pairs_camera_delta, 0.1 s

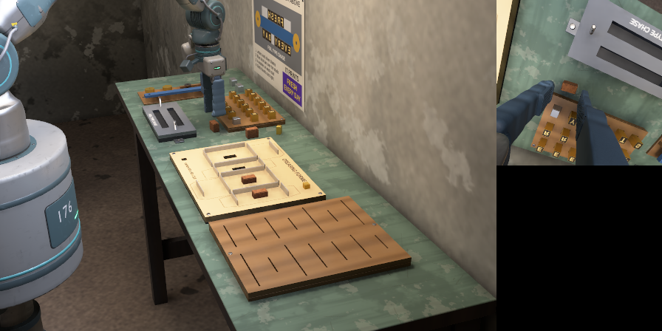R -98 -153 1796, 4 91 42, -43 -37 83, 43. Base. Camera 651, -3 -91 -42

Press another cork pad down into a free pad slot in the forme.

position x=+0 y=+8 z=+2 | base forward=+0 left=+0 turn_left=+0.0
